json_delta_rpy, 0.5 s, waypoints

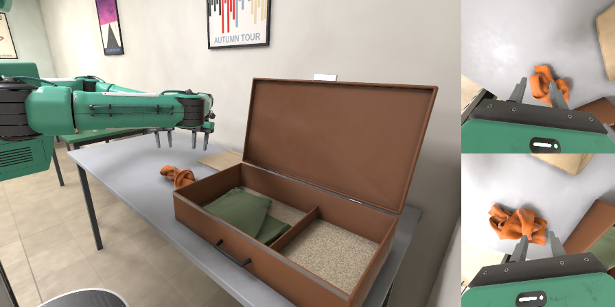R 690 -97 978, -19 -1 -98, 48 -87 -8, 44. L 631 113 952, -7 -15 -99, 69 -72 6, 48. Base. Camera 29 -970 1345, 66 67 -35, 71 -71 -1

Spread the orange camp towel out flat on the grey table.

{"right": {"position": {"x": 8.2, "y": 34.4, "z": -108.9}, "rotation": {"roll": -5.3, "pitch": 3.2, "yaw": -28.5}, "grip": 0.38}, "left": {"position": {"x": -12.1, "y": -19.2, "z": -88.5}, "rotation": {"roll": -1.1, "pitch": 3.3, "yaw": 15.1}}, "base": {"forward": 0.0, "left": 0.1, "turn_left": 0.0}}
